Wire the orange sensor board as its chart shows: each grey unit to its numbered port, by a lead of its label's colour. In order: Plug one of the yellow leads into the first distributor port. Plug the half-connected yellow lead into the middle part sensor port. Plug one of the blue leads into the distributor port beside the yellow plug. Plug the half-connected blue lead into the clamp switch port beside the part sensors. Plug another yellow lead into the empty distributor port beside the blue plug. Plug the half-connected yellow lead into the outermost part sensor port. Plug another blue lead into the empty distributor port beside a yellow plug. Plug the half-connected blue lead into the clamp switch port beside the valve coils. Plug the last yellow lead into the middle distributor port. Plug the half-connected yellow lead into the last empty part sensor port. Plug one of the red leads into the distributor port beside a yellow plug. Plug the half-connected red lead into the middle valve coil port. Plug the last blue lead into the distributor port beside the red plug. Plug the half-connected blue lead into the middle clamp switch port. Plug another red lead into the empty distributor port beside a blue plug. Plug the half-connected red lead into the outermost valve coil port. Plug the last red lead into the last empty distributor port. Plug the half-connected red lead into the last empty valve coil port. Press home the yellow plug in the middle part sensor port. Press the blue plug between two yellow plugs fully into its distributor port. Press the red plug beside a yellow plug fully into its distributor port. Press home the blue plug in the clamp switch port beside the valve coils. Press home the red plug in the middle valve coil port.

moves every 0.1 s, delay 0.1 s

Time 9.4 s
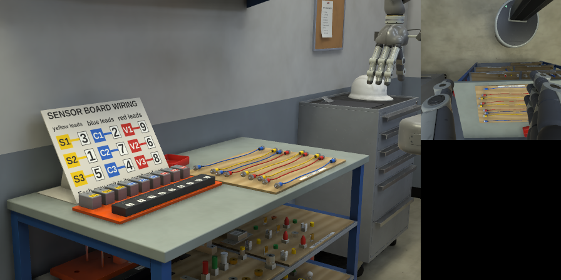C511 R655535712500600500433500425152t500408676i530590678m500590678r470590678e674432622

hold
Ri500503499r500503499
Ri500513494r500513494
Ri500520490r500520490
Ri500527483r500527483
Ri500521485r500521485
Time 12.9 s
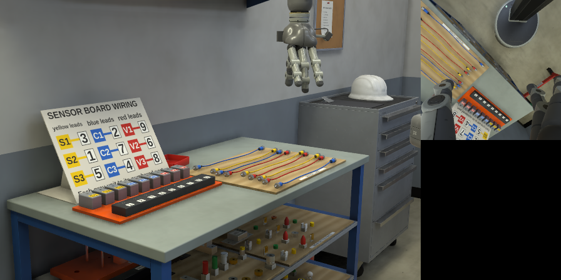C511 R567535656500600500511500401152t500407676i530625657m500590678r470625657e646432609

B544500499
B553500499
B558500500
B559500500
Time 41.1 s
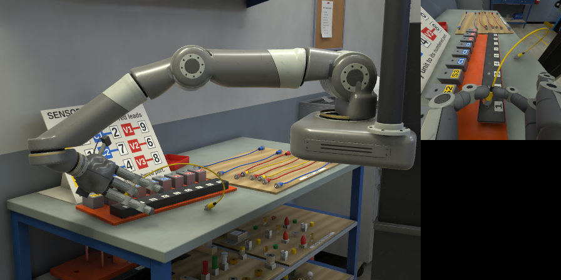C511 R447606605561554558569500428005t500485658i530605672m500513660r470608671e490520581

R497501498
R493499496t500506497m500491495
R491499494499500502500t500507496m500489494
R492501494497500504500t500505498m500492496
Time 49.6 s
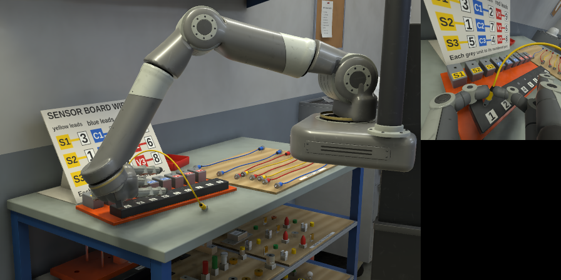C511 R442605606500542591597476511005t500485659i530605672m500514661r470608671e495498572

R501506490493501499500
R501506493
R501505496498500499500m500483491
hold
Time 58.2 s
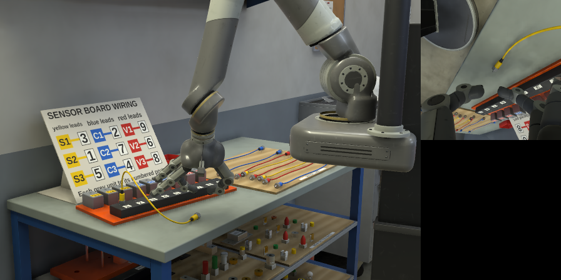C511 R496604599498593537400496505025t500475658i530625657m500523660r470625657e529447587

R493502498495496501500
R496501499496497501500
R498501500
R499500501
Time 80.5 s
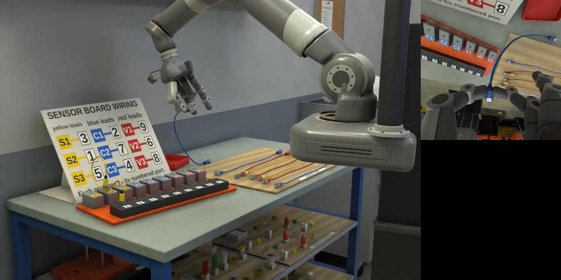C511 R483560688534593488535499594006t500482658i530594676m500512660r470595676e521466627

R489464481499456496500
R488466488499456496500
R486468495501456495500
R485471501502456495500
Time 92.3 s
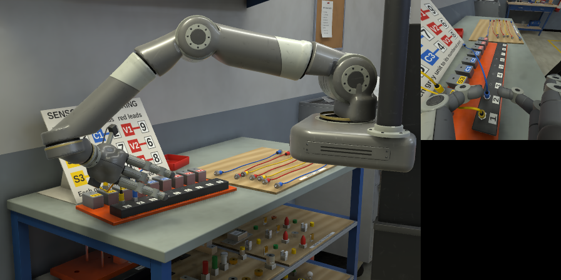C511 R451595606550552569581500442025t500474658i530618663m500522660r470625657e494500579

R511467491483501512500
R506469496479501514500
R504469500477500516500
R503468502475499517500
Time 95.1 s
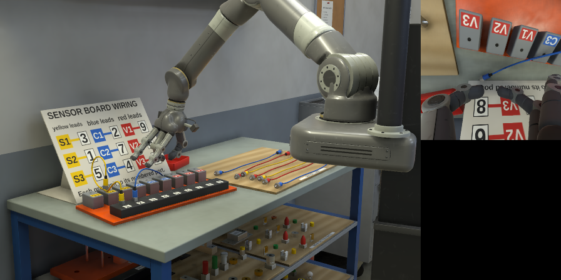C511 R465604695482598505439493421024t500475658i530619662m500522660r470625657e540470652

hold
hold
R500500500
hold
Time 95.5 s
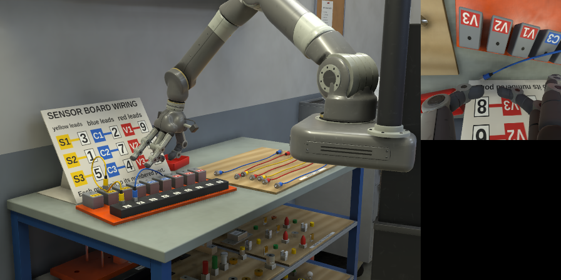C511 R465605695482598505439493421024t500475658i530619662m500522660r470625657e539470652

hold
R500507501500499500500t500494500m500506500
R500515502499498501500t500489501m500512500
R500519503498497501500
R500520503499497501500t500493500
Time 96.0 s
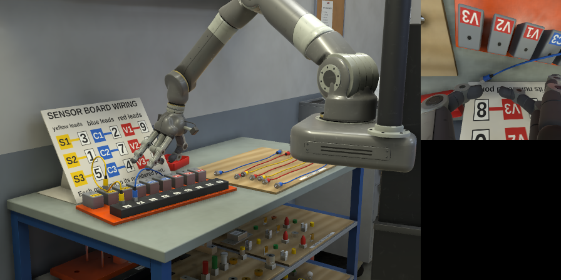C511 R465608696481598504440492421034t500471658i530619662m500528660r470625657e539473654

R500518503499498501500
R500516501499499501500
R500514501
R500513501
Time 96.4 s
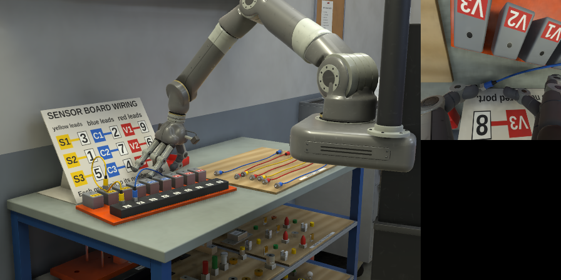C511 R465616697480598501443490419047t500464658i530619662m500534660r470625657e539479659

R500510500
R500508500
R500504500
hold
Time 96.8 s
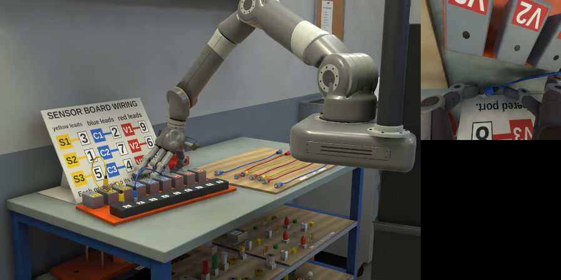C511 R465621697480598502443490419047t500464658i530619662m500534660r470625657e538482660

hold
R500500499t500503500m500496500
Rt500511500m500489500
R500500498500500501500m500488500
R500500498500501501500m500493500
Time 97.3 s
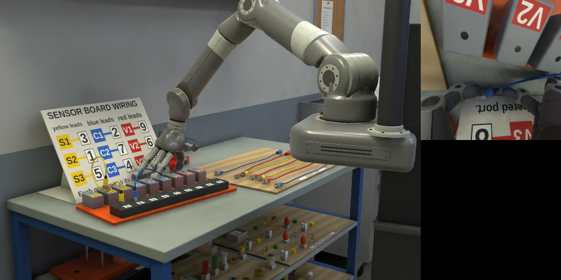C511 R465621697480598502443490419040t500467658i530619662m500530660r470625657e538483660

R500500498t500502499i500505496m500497498r500498502
R499500497501502500500t500503498i500503498m500496497r500494505
R499500497i500499500m500495497r500493506
R500500497500501501500t500503498i500497503m500495498r500492506
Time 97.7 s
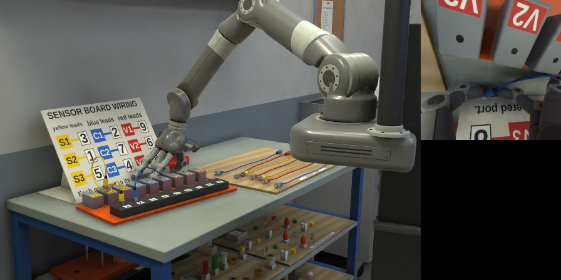C511 R465621696479598502441490420025t500474658i530621660m500522659r470623659e537482659

R501501497500501501500t500504499i500494504m500495499r500492506
R501501498500501500500t500504499i500492506m500495499r500492506
R499500499500501500500t500505499i500492506m500495499r500492505
Rt500505499i500492505m500495499r500492505
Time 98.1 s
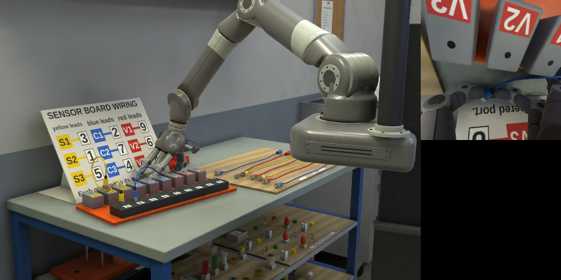C511 R465622695478598503440489421016t500478656i530615665m500516657r470614666e537481659

Rt500505499i500492505m500495499r500492505
Ri500492505m500497500r500492505
Rt500503500i500492505r500492505
Rm500498500r500492504
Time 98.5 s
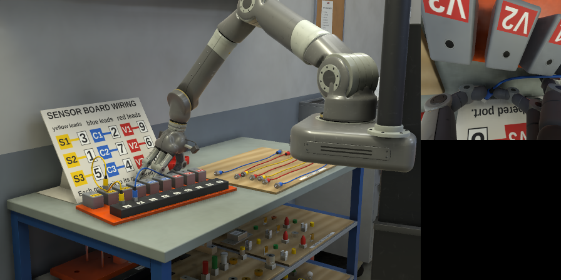C511 R465621694478598503440489421010t500481656i530606671m500514657r470606671e537481659

Rt500502500i500497502m500498500r500495502
Rt500501500i500500499m500499500r500499500
Ri500502498m500499500r500505497
Ri500504497m500500501r500509495
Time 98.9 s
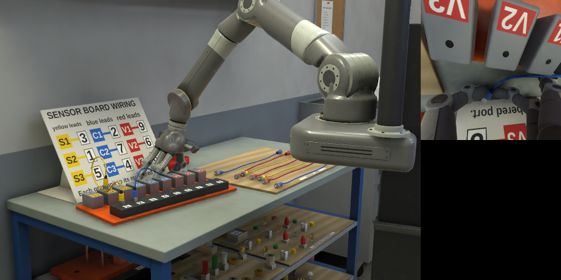C511 R465621694478598503440488421011t500481657i530604672m500515659r470600673e537481659

R500500501501500500500t500500501i500507496r500511494
R500500502501500501500i500508495r500510494
R501500503500500502500i500508495m500500499r500508495
R501500503i500507495r500506495
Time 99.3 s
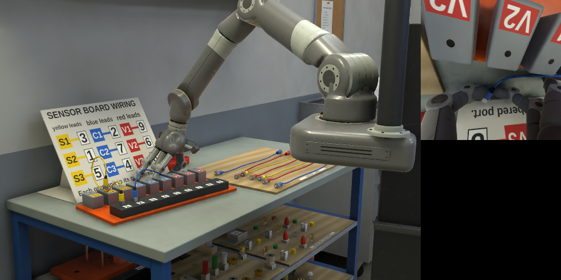C511 R465622695477597503440489421012t500481658i530611667m500516660r470612667e537481659

Ri500505496r500505496
Ri500504497m500500501r500504497
hold
R500500500i500502498r500502499
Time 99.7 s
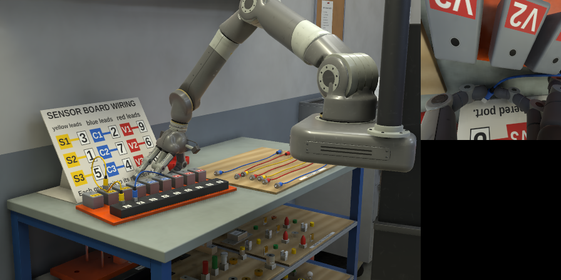C511 R465622696476597503440488421012t500481658i530619662m500516659r470619662e539481660

Rt500501499i500502498m500498499r500501499
Rt500503498i500500499m500495497
Rt500504498i500492506m500493497r500496503
R501497499t500504498i500492506r500494504
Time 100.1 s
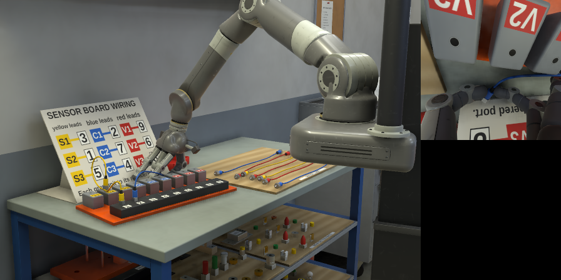C511 R465622696476597503440488421011t500481657i530621660m500515659r470618662e539481660

R501494499i500492506r500494504
R502489498t500504498i500492505r500497502
R502486498i500492505r500501500
R502482498i500492505m500495498r500502499
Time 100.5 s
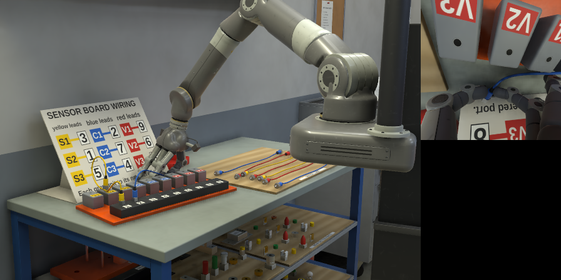C511 R465619695476597503440488421009t500482657i530611667m500514659r470606671e539479659

R501480499t500504499i500492505
R501484499i500492504
R501490499i500493504m500494497
R501495499t500504498i500494503
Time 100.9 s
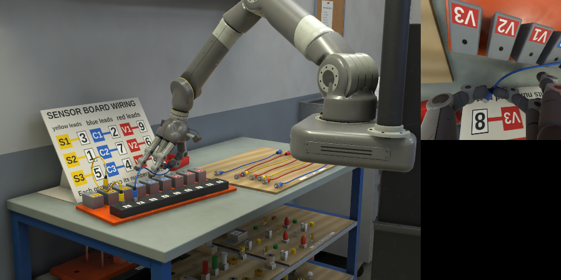C511 R466611695476597503440488421008t500483657i530601673m500514660r470608670e542474657

R500498500
hold
hold
R500497497496502496500t500505498m500493497
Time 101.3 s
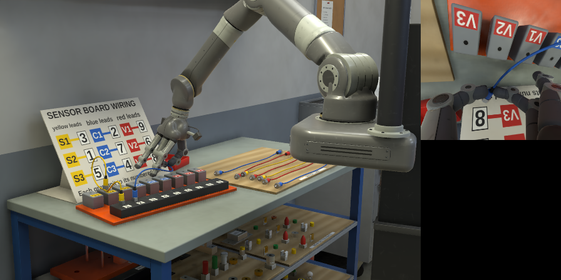C511 R466610695476597503440488421008t500483658i530595676m500514659r470608670e542473657

R501494493491505490500
R502491490487506486500t500506497m500491496
R502489488484507484500t500506497m500490495
R501488486482508483500t500508496m500487494
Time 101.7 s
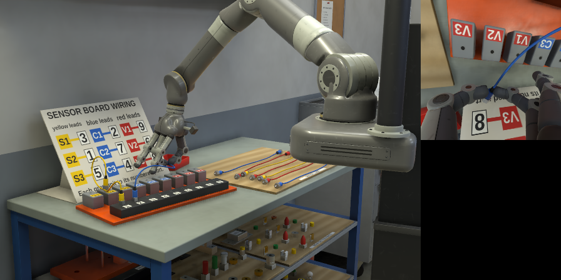C511 R467608692488599493434487426008t500483658i530595676m500514660r470608670e539476656

R500488486481509483500t500509496m500486493
R500489486480510484500t500509495m500486492
R500488484478511486500t500510495m500485492
R499487483477513487500
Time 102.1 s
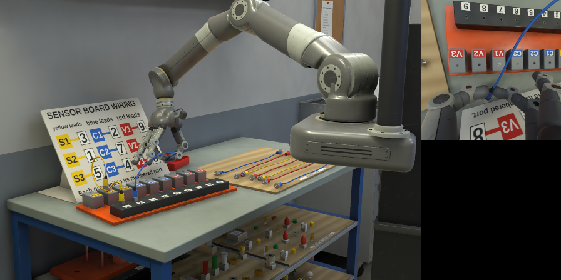C511 R468602685509594466421485440006t500484658i530595676m500513659r470608670e530488658

R496486481476515488500
R492486478474520491500
R490485476473525495500
R487485476477530499500
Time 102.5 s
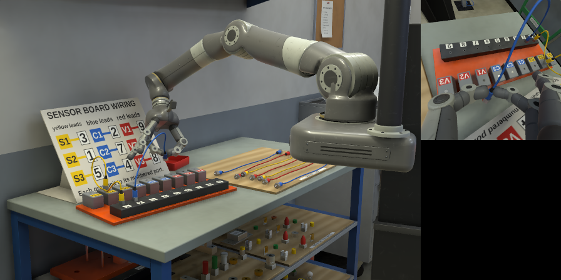C511 R466596676510574434407482466006t500484658i530595676m500513659r470608670e527506662

R483486477482533502500
R480487477487532505500e536465513
R480490478491531506500
R481492478494530505500
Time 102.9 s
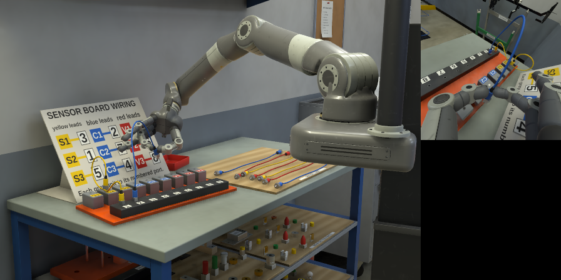C511 R457590666474553419404477516006t500484658i530595676m500513659r470608670e538499668

R482495477497528504500
R482497476499527503500
R482498477500526503500
R485499479501522501500
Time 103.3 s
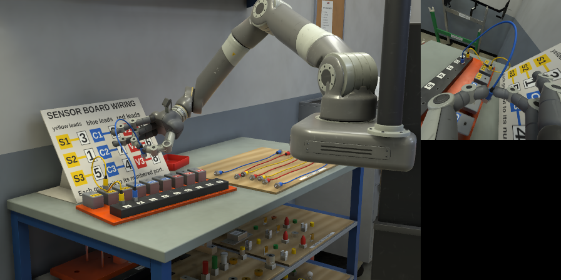C511 R448587656440545434420474554006t500484658i530595676m500513659r470608670e549484668

R488501481502519500500
R488502482503518500500
R489504483502516499500e508496500
R491509485502514499500e504504503
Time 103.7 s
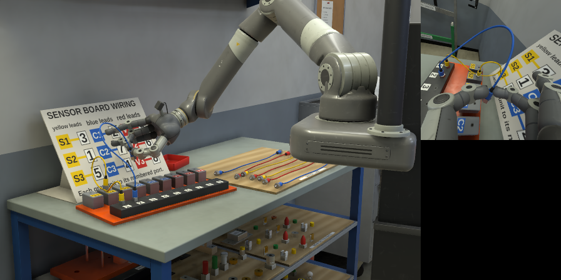C511 R441587648423546456440471575006t500484658i530595676m500513659r470608670e555478667

R492513486502512499500e503511507
R495518490501508499500e499515509
R499521496e495517508
R500519499e495515506
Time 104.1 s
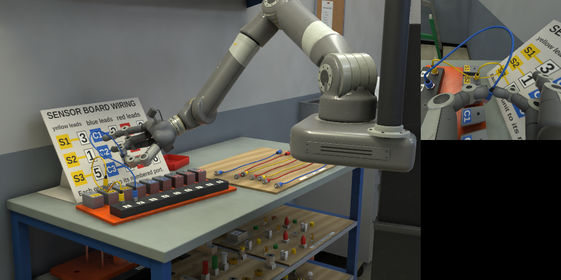C511 R437592643417547470453471583006t500484658i530595676m500513659r470608670e555482669

R500514500
R500508499
R500505499
R500503500
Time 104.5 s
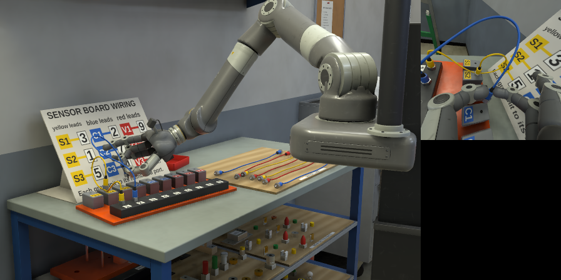C511 R437599643417547471454471584006t500484658i530595676m500513659r470608670e554487671

hold
hold
R504502501501500500500
R507504503502500501500
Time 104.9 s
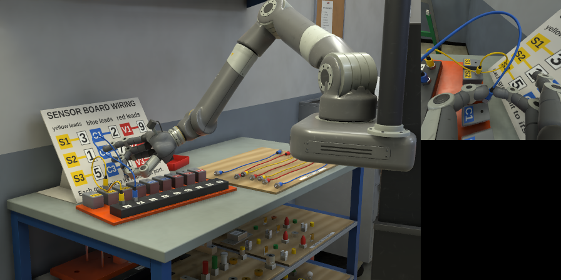C511 R437600643417548471454471584006t500484658i530595676m500513659r470608670e553488671

R507505504502500501500
R507505504502500501500
R504505503
R502504501
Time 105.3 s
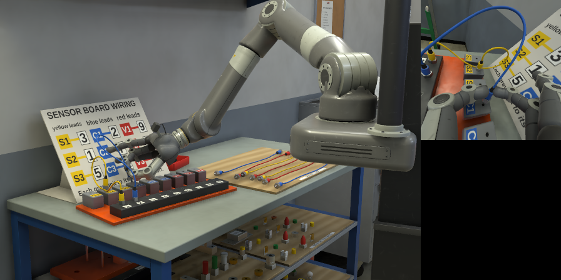C511 R440602644417547472454468583006t500484658i530595676m500513659r470608670e555489672

R500504500
R501504501
R503504502
R506503502
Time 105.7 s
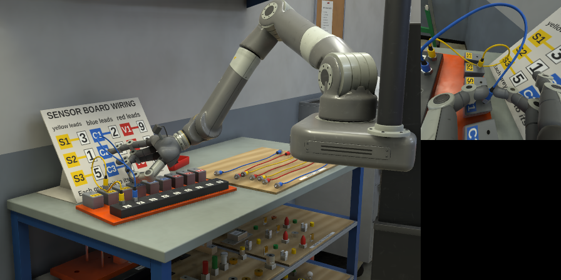C511 R441603644416547472454467583006t500484658i530595676m500514660r470608670e555490673

R507504503
R507504504
R507505504
R506506503
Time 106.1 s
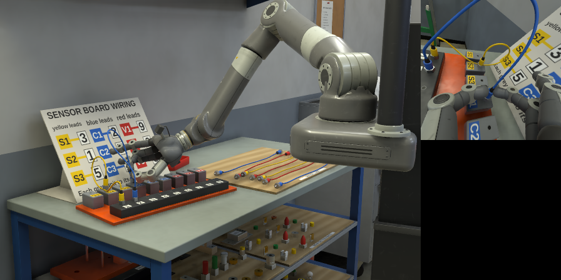C511 R442603645416547472454467583006t500484659i530595676m500513659r470608670e556489673

hold
R503505503
hold
hold
